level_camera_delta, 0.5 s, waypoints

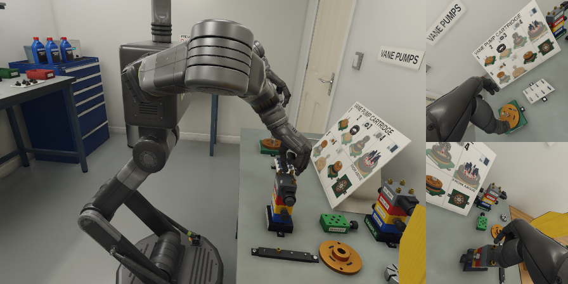R 235 356 613, 0 100 -1, 88 0 -47, 8, tips 15 31 125, 16 63 126, 6 44 71, -10 39 62, -21 39 57. L 265 283 1035, 0 100 0, -99 0 11, 72, tips 15 -3 125, 23 -90 126, 6 -91 126, -10 -40 66, -22 -39 59. Base. Camera 530, 2 41 91, 100 -4 0

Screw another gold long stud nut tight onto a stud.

R499500499500394501501t500500500i500499500m500500503r500500504l501499502 L499500499500500500501t500501500i500500500m500500500r500500500l500500500 B500500500
